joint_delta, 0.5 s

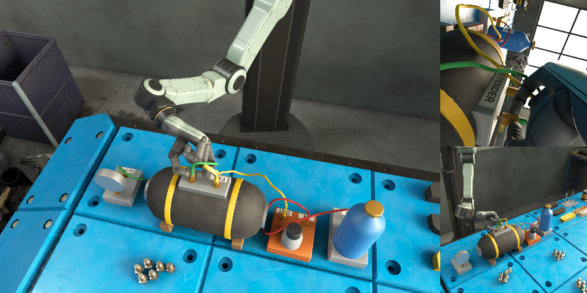R joints 45 42 78 73 -90 -129, 724 -322 1025, 91 -4 -40, 9 99 11, 2, tips 19 40 129, 27 68 130, 8 54 75, -14 52 67. Torso joints 545. Base. Camera 1201 -238 1790, -60 -1 -80, 2 100 -3

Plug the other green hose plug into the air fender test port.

R490460568446560556498t505517491i500485492m500499500r500500500 B500500500
